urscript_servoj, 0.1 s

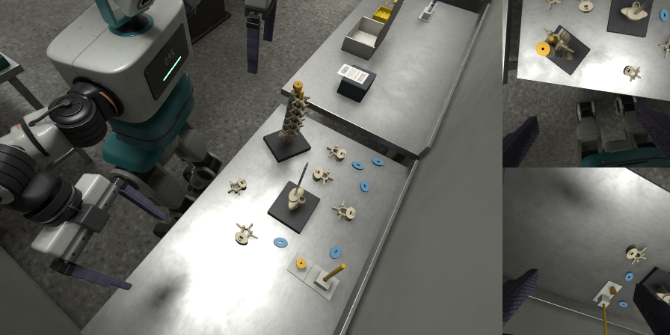R joints 83 121 -48 135 -69 88 -160, 281 -429 345, 43 0 -90, 0 100 0, 128. L joints 141 26 -102 95 136 -98 67, 362 96 446, 0 0 -100, 0 -100 0, 128. Torso joints 342. Base. Camera 513 -491 873, -14 49 -86, 95 30 2
servoj([1.4561, 2.1143, -0.8375, 2.3604, -1.2039, 1.5300, -2.7998]) # right
rq_move(0) # right
servoj([2.4673, 0.4594, -1.7858, 1.6559, 2.3796, -1.7165, 1.1680]) # left
rq_move(0) # left
set_torso([0.342])
set_base([0.000, 0.000, 0.0000])

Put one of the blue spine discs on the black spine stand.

servoj([1.4629, 2.1237, -0.8377, 2.3642, -1.1983, 1.5300, -2.8045]) # right
servoj([2.4729, 0.4623, -1.7831, 1.6635, 2.3820, -1.7158, 1.1733]) # left
set_base([0.016, 0.000, 0.0015])
